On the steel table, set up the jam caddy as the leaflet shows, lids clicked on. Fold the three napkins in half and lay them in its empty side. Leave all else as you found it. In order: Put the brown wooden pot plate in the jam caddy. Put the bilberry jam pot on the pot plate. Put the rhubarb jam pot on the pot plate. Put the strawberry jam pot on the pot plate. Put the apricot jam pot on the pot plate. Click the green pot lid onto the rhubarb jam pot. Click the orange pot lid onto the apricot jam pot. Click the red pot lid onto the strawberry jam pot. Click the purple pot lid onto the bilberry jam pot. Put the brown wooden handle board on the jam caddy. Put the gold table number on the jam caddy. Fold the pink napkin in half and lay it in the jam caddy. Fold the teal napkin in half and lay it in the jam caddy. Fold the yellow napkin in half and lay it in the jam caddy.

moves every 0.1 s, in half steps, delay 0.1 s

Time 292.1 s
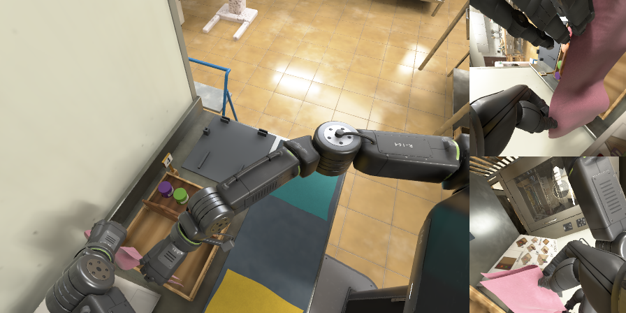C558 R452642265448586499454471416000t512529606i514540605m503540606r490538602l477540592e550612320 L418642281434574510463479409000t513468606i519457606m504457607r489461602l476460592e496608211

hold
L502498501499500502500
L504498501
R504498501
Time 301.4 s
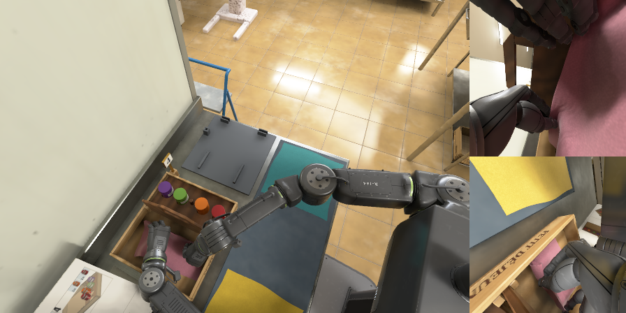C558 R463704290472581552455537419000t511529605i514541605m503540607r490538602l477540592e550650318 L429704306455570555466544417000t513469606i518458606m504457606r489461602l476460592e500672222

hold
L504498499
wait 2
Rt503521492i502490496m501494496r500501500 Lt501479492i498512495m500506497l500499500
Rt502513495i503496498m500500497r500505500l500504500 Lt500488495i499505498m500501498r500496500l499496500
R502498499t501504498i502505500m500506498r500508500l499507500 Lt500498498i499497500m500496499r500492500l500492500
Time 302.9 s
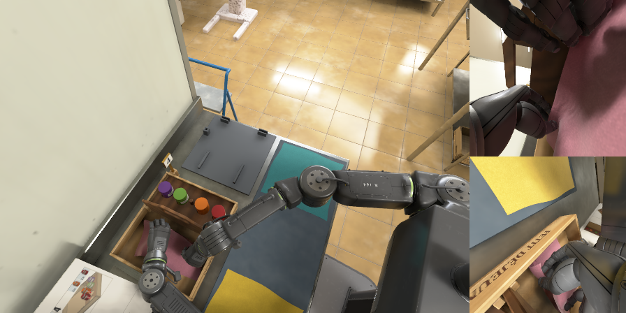C558 R463705289472580553455537419009t512528604i518550605m503550605r490551602l477553592e550651318 L429705306455570556467545417010t512472604i518449605m504449605r490449602l477447592e501672223

hold
Rt501496500i500503500m500504500r500504500l500503500 Lt500503500i500497500m500497500r500496500l500497500
Ri500503500
Rt500497500
Rt500499500m500501500
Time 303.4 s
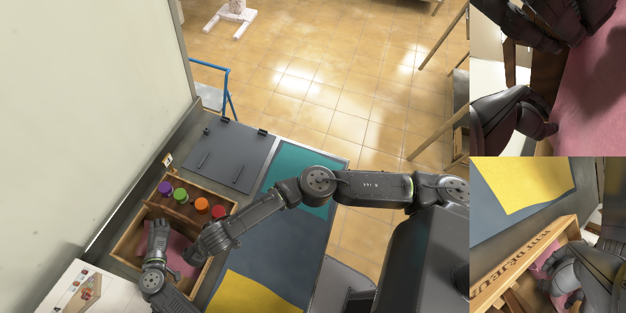C558 R463705289472580553455537419017t513525604i518554605m503554605r490555602l476556592e550651318 L429705305455570556467545417016t512475604i518446605m504446605r490445602l477444592e501672222

Rt500498500i500503500m500502500r500502500l500502500 Lt500503500i500498500m500498500r500498500l500498500
Ri500502500 Ll500498500
hold
hold
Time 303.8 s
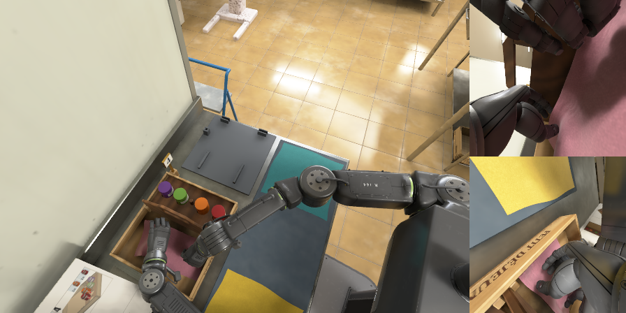C558 R463705289472580553455537419021t513523604i518556605m503557605r490557602l476558592e550651318 L429705305455570556467545417021t512478604i518444605m504444605r490443602l477442592e501672222

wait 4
R505488497496500501500 L503486497498500501500
R504476493493500504500 L502474492493500504500
R501460488488500507500 L502460486488500507500
R500448485483500508500 L503448482483500508500
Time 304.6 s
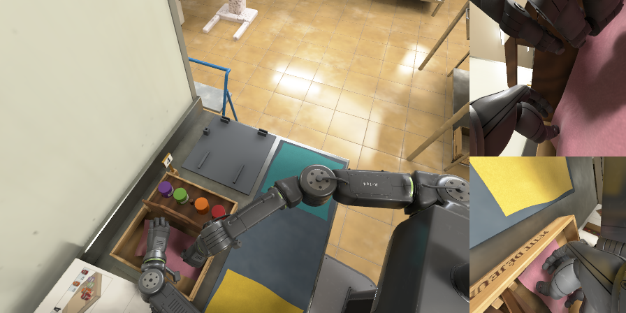C558 R463702289472582550454535418021t513522604i518556605m503557605r490557602l476558592e550649319 L429702305454571554466542416022t512478604i518444605m504444605r490443602l477442592e500670220

R501438482481500509500 L502436480481500509500
R501430482481500509500 L502430480481500509500
R503428484481500509500 L504426480481500509500e486442475
R503426484481500509500 L503426482481500509500e489440480
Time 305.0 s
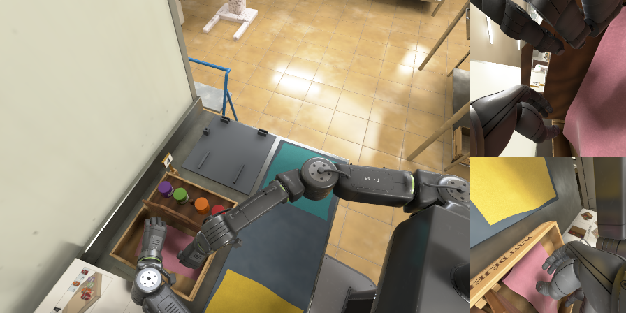C558 R462692285467585542453523415021t513522604i518556605m503557605r490557602l476558592e551646323 L428692301451574546464531412022t512478604i518444605m504444605r490443602l477442592e497662214

R504426485483500510500 L503426482483500508500e489440487
R504426485483500508500 L503426484483500508500
R504426485483500508500 L504424485483500508500
R504426487483500508500e502472507 L504426485483500508500
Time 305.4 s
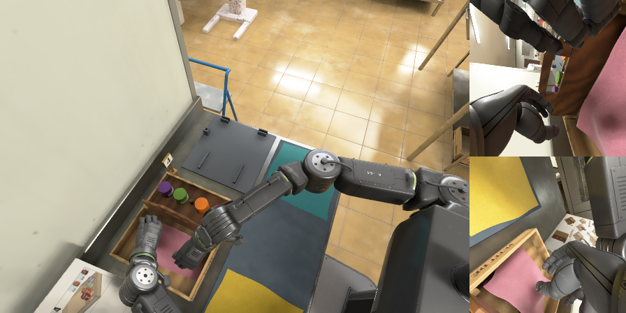C558 R462682282464587534452513413021t513522604i518556605m503557605r490557602l476558592e552643326 L428682298447575539463521410022t512478604i518444605m504444605r490443602l477442592e496654211

R504434487485500508500e506468508 L504434485486500506500
R505444489488500507500e505468506 L504444487488500507500
R505458491490500505500e503478503 L505456491490500505500
R504468495493500502500e502486499 L504468495493500504500
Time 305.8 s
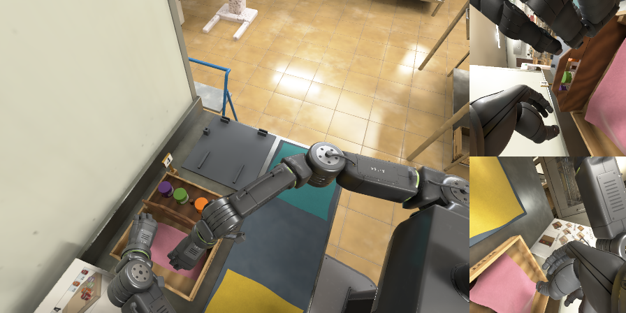C558 R462669279459588525452503413021t513522604i518556605m503557605r490557602l476558592e553636328 L428669295444576532462511408022t512478604i518444605m504444605r490443602l477442592e496645210

Re501492496 L503480497
R502490499498500501500
hold
L504496501
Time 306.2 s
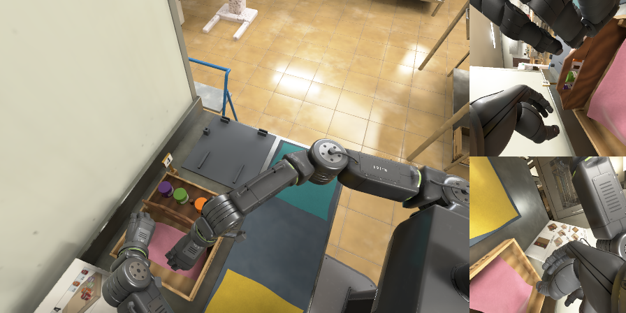C558 R461666279459588523452500413021t513522604i518556605m503557605r490557602l476558592e553635328 L428666294443576530462508408022t512478604i518444605m504444605r490443602l477442592e496644210

hold
hold
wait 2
R504488501e499494498 L504488499e500490506
R504472501e499478498 L504472499e500474506
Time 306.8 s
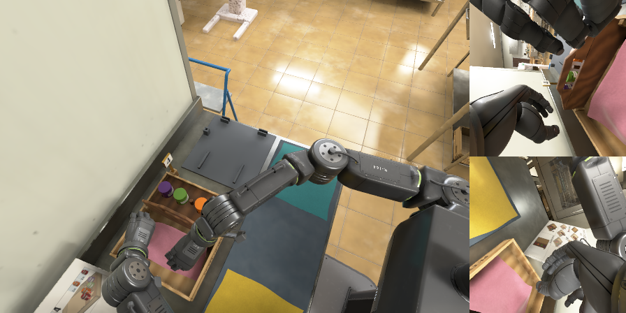C558 R461666279459588523452500413021t513522604i518556605m503557605r490557602l476558592e553635328 L428666295443576530462508408022t512478604i518444605m504444605r490443602l477442592e496643210

R506454502e499458498 L504452499e500456506
R506440502e499448496 L506440502e500448508
R506436502e498446493 L506434502e499444510
R504442501e498452493 L504444501e499450510
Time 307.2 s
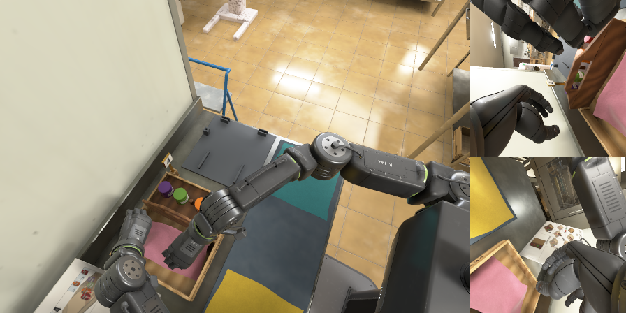C558 R462658279459588523452500413021t513522604i518556605m503557605r490557602l476558592e553629328 L428658295443576530462508408022t512478604i518444605m504444605r490443602l477442592e496637210

R504454501e497458495 L504456501e500456508
Re497470497 L504472501e500468506
hold
R504496501 L504494499
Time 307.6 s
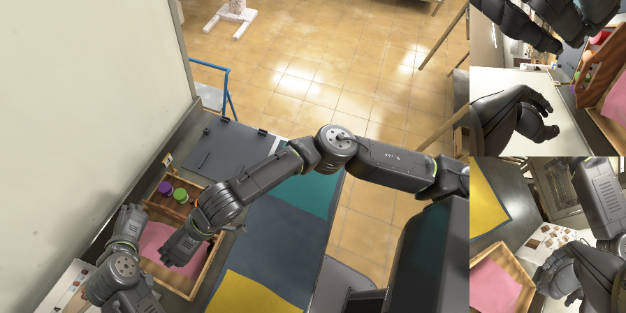C558 R462652279459588523452500413021t513522604i518556605m503557605r490557602l476558592e553620328 L428651295443576530462508408022t512478604i518444605m504444605r490443602l477442592e496629210

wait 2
R504496499
hold
R509498505t500499500i500501500m500501500r500501500l500501500 L509498505i500499500m500499500l500499500
R522502517 L519500512498500499500
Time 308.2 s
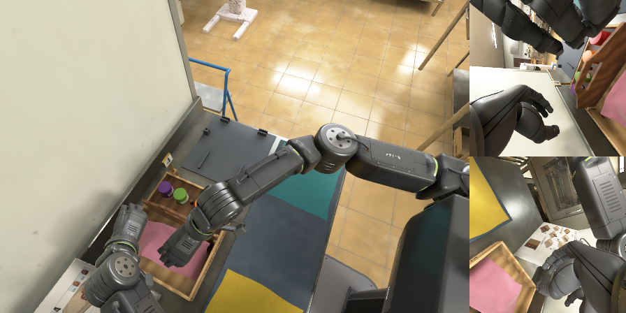C558 R462651279459588523452500413022t513522604i518556605m503557605r490557602l476559592e553620328 L428651295443576530462508408022t512478604i518444605m504444605r490443602l477442592e496628210

R539504532499498498500t500497500i500503500m500502500r500502500l500503500 L533500522498502499500t501501500r500499500l500498500
R559508548499496498500i500502500 L549500533498502501500m500499500l500499500
R573510563497496495500t500496500i500503500m500503500r500503500l501503500 L563502541498504501500t500502500i500498500m500498500r500498500l500498500
R583512572497496495500 L575504549496504501500l500499500
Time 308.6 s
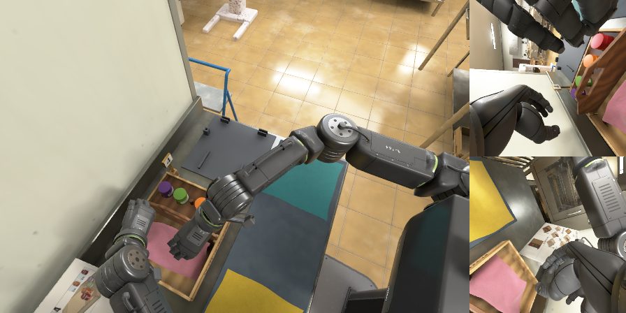C558 R469653286459589522453500412027t513520604i518559606m503559605r490559602l477561592e558621340 L435652299443577530461507408024t513479604i518442605m504442605r490442602l477440592e496628209

R588512577497496495500t500497500i500503500m500504500r500504500l500503500e559508598 L581504552496504501500t500502500m500498500r500498500l500498500
R591514580497496495500e568508597 L583504553496504501500
R593516581497496495500t500496500i500504500m500504500r500504500l500504500 L583508551496504499500t500502500i500498500m500498500r500498500l500498500
R596518580498494493500t500497500m500502500r500502500 L584512549496506499500
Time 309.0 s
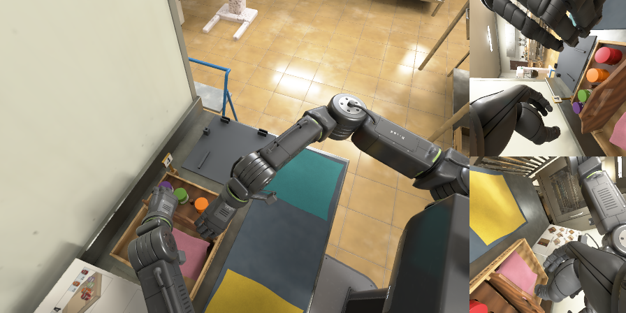C558 R484655299460590520455500411034t512516604i518562606m503563605r490563602l477565592e569622357 L448653308443577529459504409028t513481604i518441605m504440605r490440602l477438592e496626210

R597518576t500496500i500504500m500503500r500503500l500504500 L584512549t500502500i500498500m500498500r500498500l500498500
R597520574498496493500 L584516547498504499500
R598524570496496491500t500496500i500503500m500504500r500504500l500503500e589516565 L585518543499502498500t500502500i500498500m500498500r500498500l500498500e500492521
R600528566495498488500i500503500l500503500 L586522541497500495500e500488527
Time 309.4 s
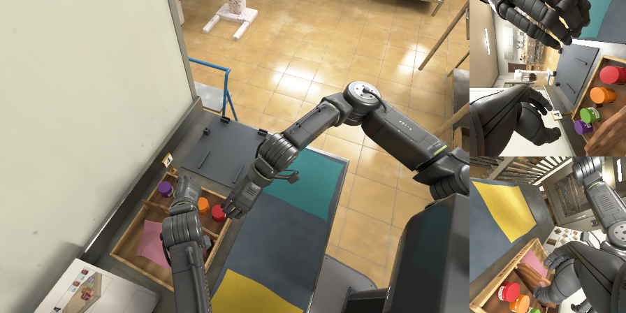C558 R498658310462591518457500410040t512513604i518566606m503566605r490566602l477568592e580625367 L460655315444578529458503410031t512482604i518439605m504438605r490438602l477436592e496625212

R603530563496498486500t500496500i500503500m500503500r500503500l500503500 L586524540t500502500i500498500m500498500r500498500l500498500
R604532559496500486500t500496500i500504500m500504500r500504500l500503500 L585526537499500496500t500502500
R605534555494500486500l500503500 L584526535t500503500i500498500m500498500r500498500l500498500
R603536553494500486500t500496500i500504500m500504500r500505500l500504500 L584528535499502496500
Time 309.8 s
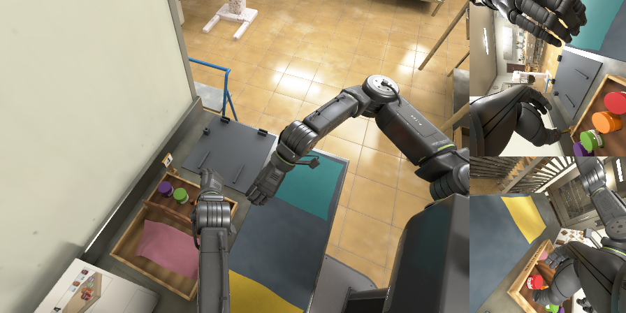C558 R518664322469594514458500409050t512508604i518570606m503571605r489571602l476573592e601629378 L476660323446580528458503409036t512485604i518436605m504436605r490436602l477434592e496624217

R602536550494500486500i500503500m500503500r500503500e602512527 L584528535t500502500i500498500m500498500r500498500l500498500
R604536551496500486500t500495500i500505500m500505500r500505500l500503499 L585530537497500495500
R604538551496500486500m500503500r500503500 L583530536t500502500i500498500m500498500r500498500l500498500
R604540551494500486500t501495500i500505500m500505500r500505500l500505498 L583532536497500495500
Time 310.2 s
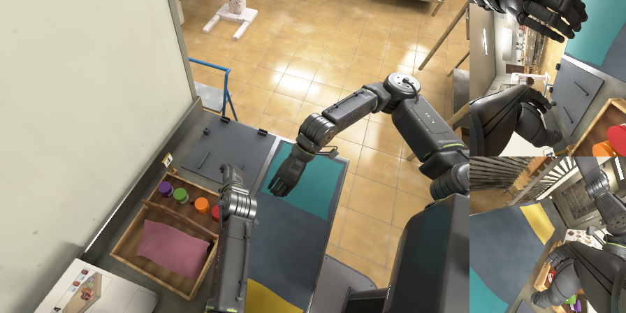C558 R535671331476596511457500410059t512504604i518575606m503575605r489576602l477575592e619631382 L490666330448581527458503409040t512487604i518434605m503434605r490434602l477432592e496625223

R602542550494500486500r500503500 L580534533t500502500i500498500m500498500r500498500l500498500
R601546546494500486500t500495500i500505500m500505500r500505500l500506498 L580538533497502495500
R599552541494500486500t500496500r500503500 L577542535497500495500t501502500i500498500m500498500r500498500l500498500
R596562536494500484500t500494500i500505500m500505500r500505500l500506497 L575544534498500493500
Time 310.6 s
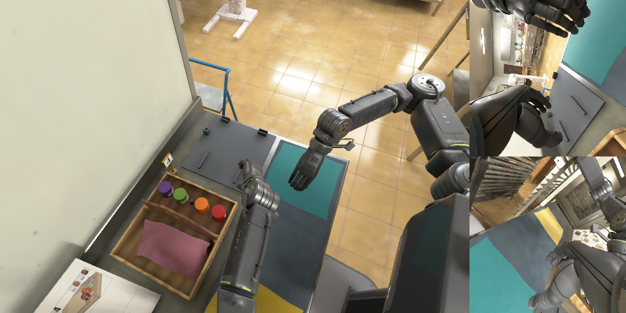C558 R553679339483598507457500410070t512498604i518581606m503580605r489581602l477581590e637634381 L504672336450583526457503410044t512489604i518432605m503432605r490432602l477430592e497629232

R591568530492500483500t500496500 L575546534498500493500t500502500i500498500m500498500r500498500l500498500e516528554
R588574527493500481500t500495500i500505500m500506500r500506500l500504498 L574546534498502493500t500502500e519526557
R583576524493500481500r500504500 L570546533498502493500t500502500i500498500r500498500
R572568519494500484500t500496499i500503499m500505500r500504500l500503498 L561542528
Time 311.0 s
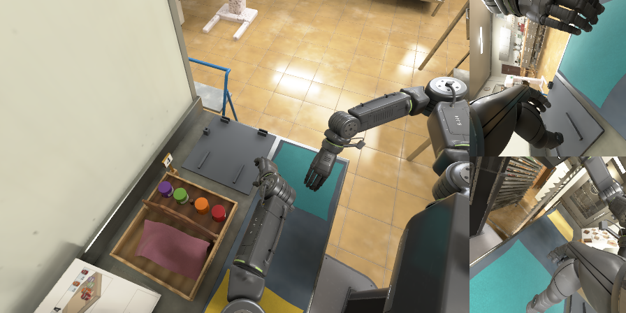C558 R568691344493600503457500410081t512492604i518586605m503586605r489587602l477586587e650634378 L516681342454585524457503410048t513491604i518431605m503430605r489430602l476428592e500634241

R559556513496500486500t500497499i500503499r500503500l500502499 L550532521499500496500m500499500l501499500
R545542509496500491500 L539524515t500501500
R532528505498500493500 L526516510499500498500
L515508504
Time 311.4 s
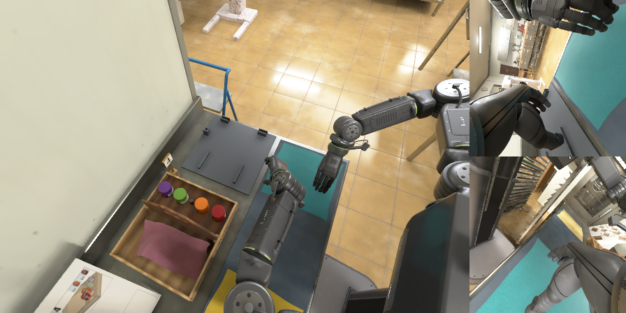C558 R576699346499600500457500410081t512490603i518588604m503589605r489590602l476588586e654634377 L523685346456586524457503410049t513492604i518430605m503430605r489429602l477427592e502637246

hold
hold
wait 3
L499498496
R497500495 L497500495
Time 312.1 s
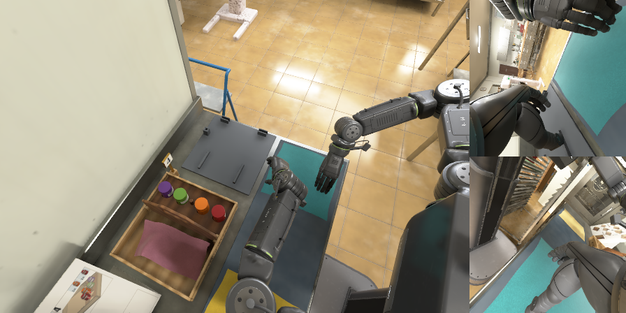C558 R578700347500600500457500410081t512489603i518589604m503589605r489590602l477588586e655634377 L525686346456587523457503410050t513492604i518430605m503429605r489429602l477427592e503638248

L495500494
L497500495
hold
hold
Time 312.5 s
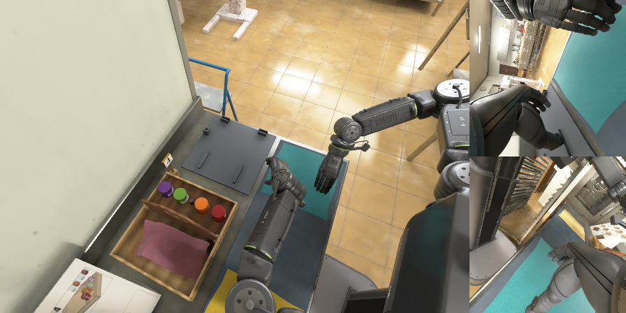C558 R577701346500600500457500410081t512489603i518589604m503589605r489590602l477588586e654634377 L524686346456587523457503410050t513492604i518430605m503429605r489429602l477427592e503638247

R501504498
R501508496
R499516496
R499522496
R499526496
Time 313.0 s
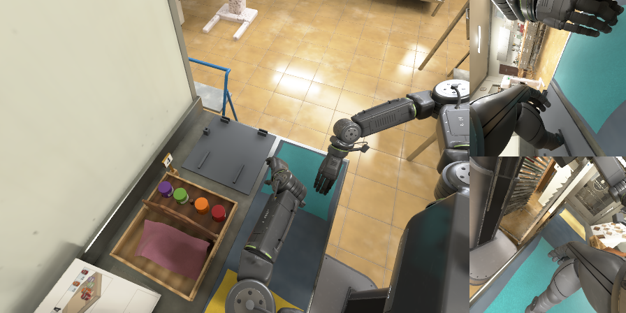C558 R577703346500600500457500410081t512489603i518589604m503589605r489590602l477588586e654635377 L524686346456587523457503410050t513492604i518430605m503429605r489429602l477427592e503638247

R501528496
R501526496
R501522496
R501516498
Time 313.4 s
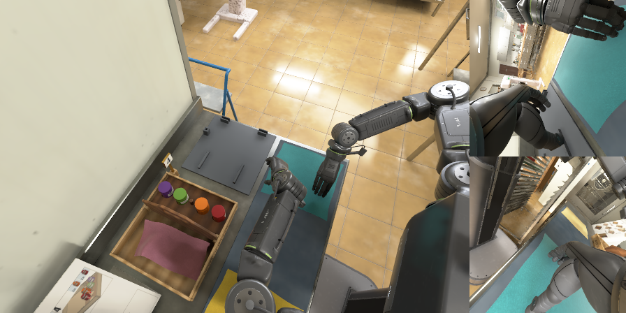C558 R577708346500600500457500410081t512489603i518589604m503589605r489590602l477588586e652636378 L524686346456587523457503410050t513492604i518430605m503429605r489429602l477427592e503638247

R501512498
hold
hold
hold
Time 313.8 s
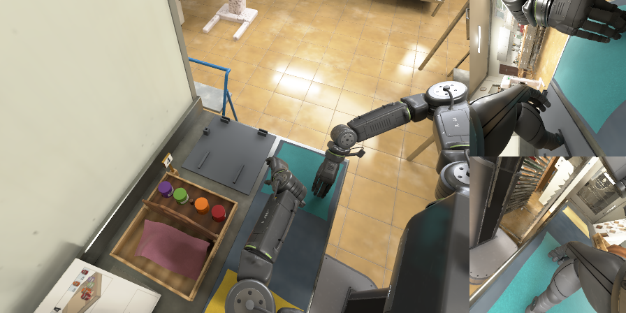C558 R577710346500600500457500410081t512489603i518589604m503589605r489590602l477588586e652637378 L524686346456587523457503410050t513492604i518430605m503429605r489429602l477427592e503638247

hold
Rt500502501i500498501m500499500r500498500l500499501
hold
R501500496t500504501i499500500m501500500r500497500l500498501
Rt500508502i500498500m500499500
Rt500502501i500497501m500498500r500498500
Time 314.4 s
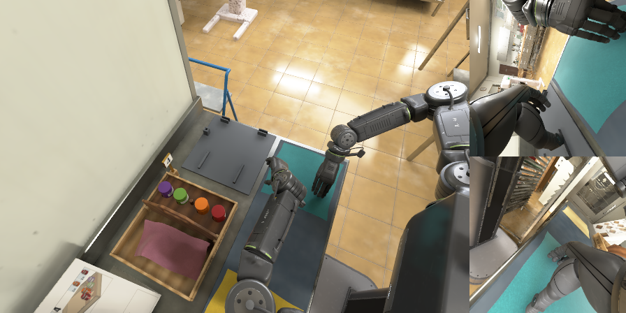C558 R577710346500600500457500410081t512493604i518588605m503588605r489587602l477586587e652637378 L524686346456587523457503410050t513492604i518430605m503429605r489429602l477427592e503638247

Ri500498500m500499500r500496500l500497502
Rt500504501i500496501m500498500r500495500l500496502
Rt500510502i500494501m500496500
Rt500511502i500494501r500497500
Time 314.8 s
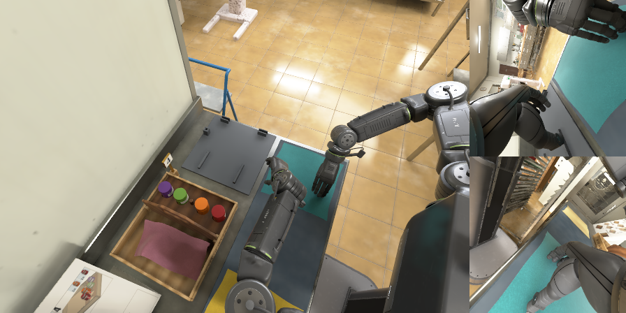C558 R577710346500600500457500410075t512497605i518583606m503587605r489582602l477582589e652637378 L524686346456587523457503410050t513492604i518430605m503429605r489429602l477427592e503638247

Rm500496500
Rt501508501r500498500l500499501
Ri500498500m500498500
Rt501507500i500498500
Ri500498500m500498500r500499500l500499501
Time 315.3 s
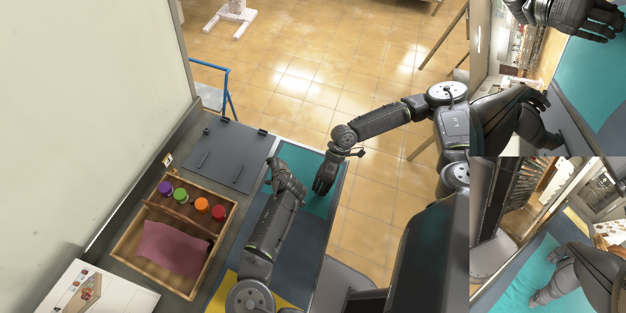C558 R577710346500600500457500410065t512503606i518578606m503582605r489580602l477580590e652637378 L524686346456587523457503410050t513492604i518430605m503429605r489429602l477427592e503638247

Rt501506500i500498500r500498500
Rt500506500i500497500m500498500l500498501
Rm500498500r500498500
Rt500506500i500498500r500498500l500499500
Ri500498500m500498500r500498500
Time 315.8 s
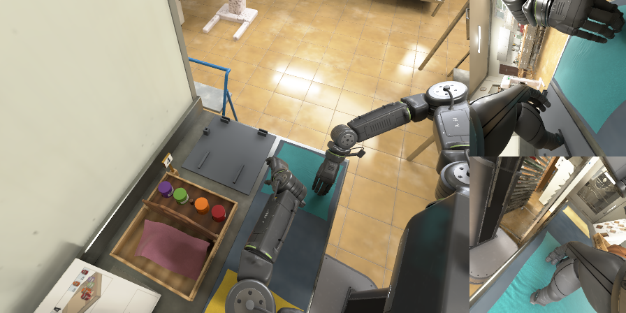C558 R577710346500600500457500410059t512506606i518576606m503580605r489577602l477578591e652637378 L524686346456587523457503410050t513492604i518430605m503429605r489429602l477427592e503638247

Rt501505499i500498500m500498500r500498500l500499501
Rt501505499i500497500r500498500
Rt501505499i500497500m500498500r500498500l500498501
Rt500506499i500495499m500496500r500496500l500496501
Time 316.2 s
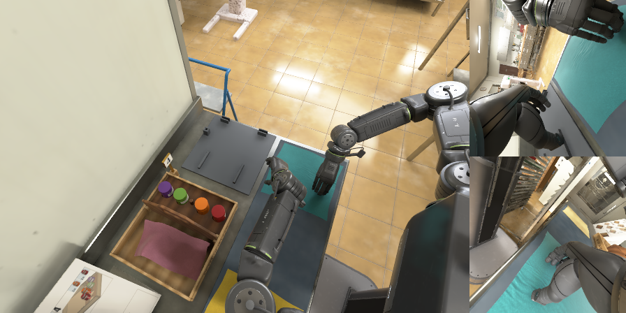C558 R577710346500600500457500410053t513510605i518574606m503578605r490575602l477576592e652637378 L524686346456587523457503410050t513492604i518430605m503429605r489429602l477427592e503638247

R501500498t500507499i500493499m500494500r500494500l500495500
Rt500508499i500493499m500494500r500493500l500494500
Ri500494500m500493500r500493500l500494500
Rt500503500i500496500m500493500r500494500l500494500
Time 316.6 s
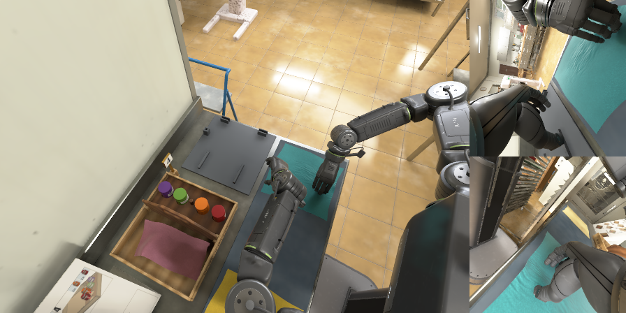C558 R577710346500600500457500410040t513517604i518566605m503572605r490567602l477569592e652637378 L524686346456587523457503410050t513492604i518430605m503429605r489429602l477427592e503638247

Rr500495500l500495500
Rt500501500i500498500m500495500r500495500l500496500
Rl500497500
Rt500498500i500501500m500499500r500501500l500501500
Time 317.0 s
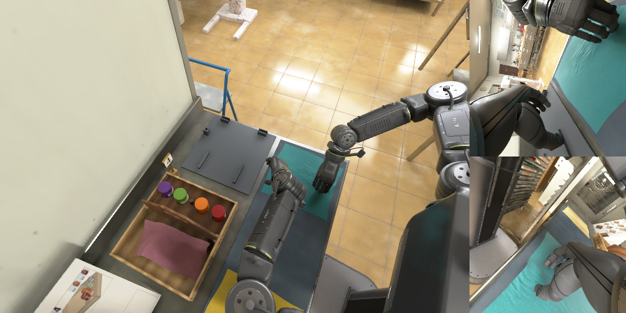C558 R577710346500600500457500410036t513517604i518563605m503567605r490561602l477563592e652637378 L524686346456587523457503410050t513492604i518430605m503429605r489429602l477427592e503638247

R501498498t500495500i500504500m500501500r500506500l500506500
Rt500492500i500506500m500503500r500509500l501507500
Ri500505500m500503500l501506500
Rl500504500
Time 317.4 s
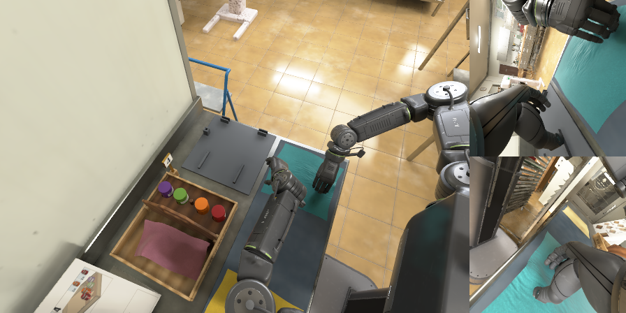C558 R577710346500600500457500410045t513511604i518569605m503569605r490569602l477570592e652637378 L524686346456587523457503410050t513492604i518430605m503429605r489429602l477427592e503638247

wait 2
Rt500502500r500498500l500498500
Rt500501500i500499500m500498500
Rt500503500i500497500m500497500r500497500
Rt500504500i500498500m500499500l500498500
Rt500509500i500496500m500498500
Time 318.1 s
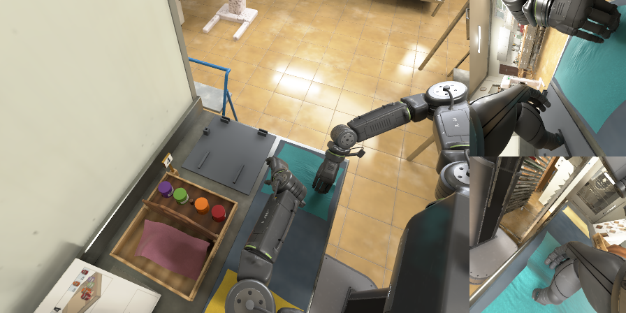C558 R577710346500600500457500410044t513511604i518568605m503568605r490568602l477570592e652637378 L524686346456587523457503410050t513492604i518430605m503429605r489429602l477427592e503638247

Rt500502500i500499500m500499500r500497500l500497500
Rt500505500i500496500m500497500r500494500l500494500
Rt500499500i500499500m500499500r500497500l500497500
Rt499500500i500498500m500497500l500500499
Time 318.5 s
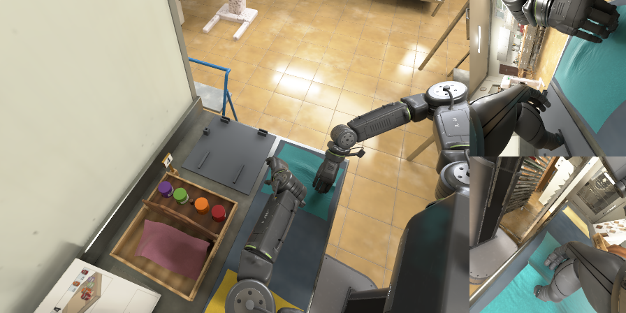C558 R577710346500600500457500410036t513516604i518564605m503566605r490563602l477564592e652637378 L524686346456587523457503410050t513492604i518430605m503429605r489429602l477427592e503638247

Rt500502500m500499500r500497500l500497500
Rt500507499i500497500m500498500
Rt500501500i500499500r500498500l500498500
Rt500498500r500502500l500502500
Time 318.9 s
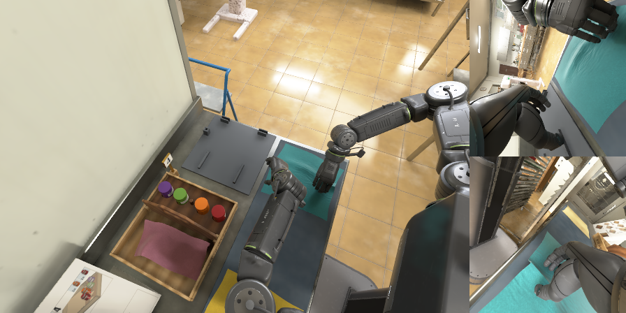C558 R577710346500600500457500410031t513519604i517563605m503564605r490560602l477562592e652637378 L524686346456587523457503410050t513492604i518430605m503429605r489429602l477427592e503638247

Rm500499500r500503500l500503500
hold
Rt500499500
hold
Rt500497500i500503500m500503500r500503500l500503500
hold
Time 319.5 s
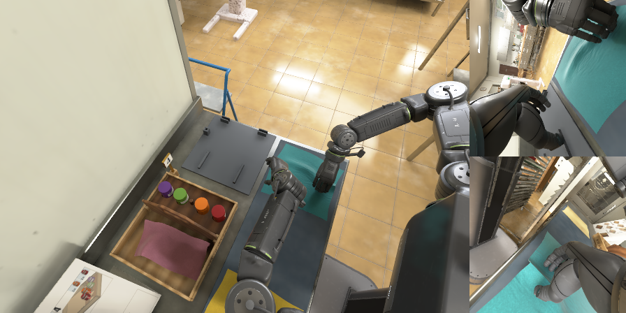C558 R577710346500600500457500410036t512515604i518563605m503563605r490564602l477565592e652637378 L524686346456587523457503410050t513492604i518430605m503429605r489429602l477427592e503638247

Ri500502500
hold
Rt500497500i500503500m500503500r500503500l500503500
hold
hold
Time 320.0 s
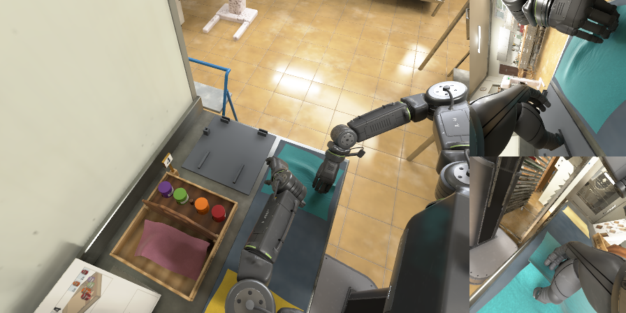C558 R577710346500600500457500410044t512511604i518567605m503568605r490568602l477570592e652637378 L524686346456587523457503410050t513492604i518430605m503429605r489429602l477427592e503638247

hold
Rt500496500i500504500m500503500r500504500l500503500
hold
Rl500503500
Ri500501500r500501500
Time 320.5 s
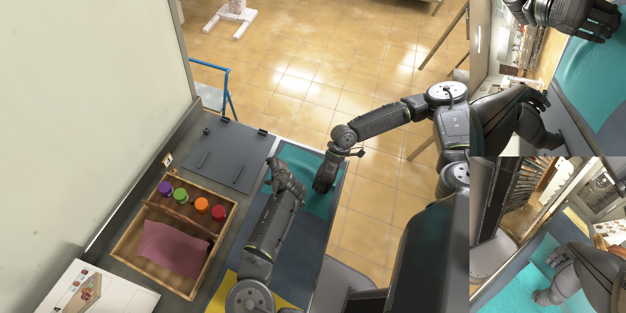C558 R577710346500600500457500410052t512507604i518572605m503571605r489572602l476574592e652637378 L524686346456587523457503410050t513492604i518430605m503429605r489429602l477427592e503638247

Rt501497500i500503500m500504500r500503500l500503499
hold
hold
hold
Rt500496500i500503500m500503500r500503500l501502499
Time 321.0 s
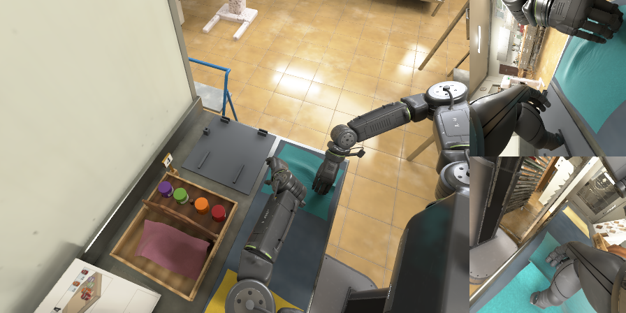C558 R577710346500600500457500410058t513504604i518575605m503575605r489575602l476577591e652637378 L524686346456587523457503410050t513492604i518430605m503429605r489429602l477427592e503638247

hold
Rl500502499
Ri500501500
Rt500497500i500504500m500504500r500504500l500504499
Rt500497500l500503499
hold
Rm500501500
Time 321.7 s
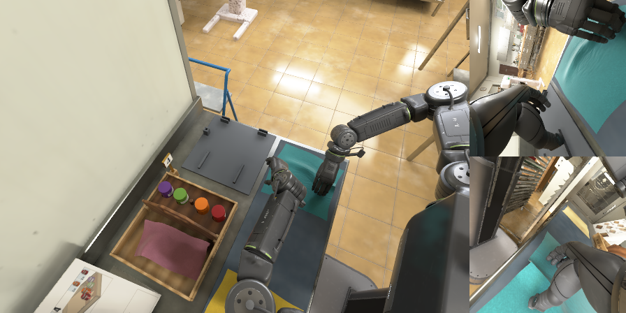C558 R577710346500600500457500410070t513498604i518581605m503581605r489581602l477581589e652637378 L524686346456587523457503410050t513492604i518430605m503429605r489429602l477427592e503638247

Rt500496500i500503500m500503500r500503500l500503499
Rt500497500
hold
hold
Rt500497500i500503500m500503500r500504500l500502499
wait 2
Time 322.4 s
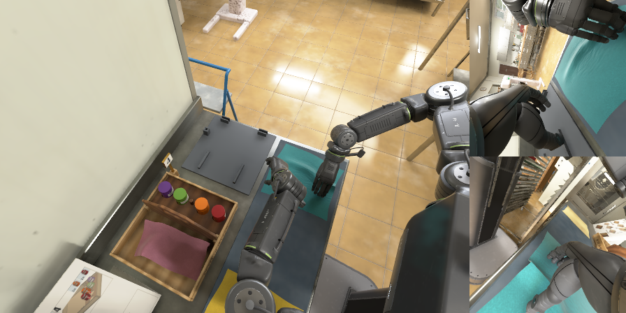C558 R577710346500600500457500410079t513494604i518586605m503585605r489586602l477585587e652637378 L524686346456587523457503410050t513492604i518430605m503429605r489429602l477427592e503638247

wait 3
R501496496i500499500r500499500
R501492496t500501500i500498500m500499500r500498500l500499501
R499486496t500506501
R499482496t500502500i500498500m500498500
